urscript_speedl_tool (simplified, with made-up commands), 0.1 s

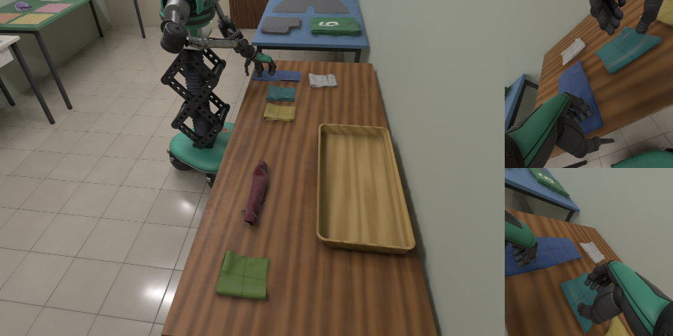R 39 789 1627, 13 99 6, 91 -15 39, 34, tips 15 22 124, 21 71 125, 4 71 125, -12 72 122, -28 73 110. L -26 871 1790, -10 99 0, -99 -10 4, 41, tips 15 -19 124, 21 -75 125, 4 -75 125, -13 -74 121, -28 -76 109. Base. Camera 1680, -2 66 75, 100 3 0

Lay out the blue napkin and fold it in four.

right: speedl(in_tool([0.031, -0.021, 0.013, -0.05, -0.01, -0.06]), a=5)
right: rq_move(164)
right: set_thumb([0.000, 0.000, 0.000])
right: set_index([0.000, 0.000, 0.000])
right: set_middle([0.000, 0.011, 0.000])
right: set_ring([0.000, 0.000, 0.000])
right: set_little([0.000, 0.000, 0.000])
left: speedl(in_tool([-0.012, 0.004, -0.015, 0.00, -0.01, 0.04]), a=5)
left: rq_move(147)
left: set_thumb([0.000, 0.000, 0.000])
left: set_index([0.000, 0.000, 0.000])
left: set_middle([0.000, 0.000, 0.000])
left: set_ring([0.000, -0.012, 0.000])
left: set_little([0.000, 0.000, 0.000])
set_base([0.000, 0.000, 0.00])
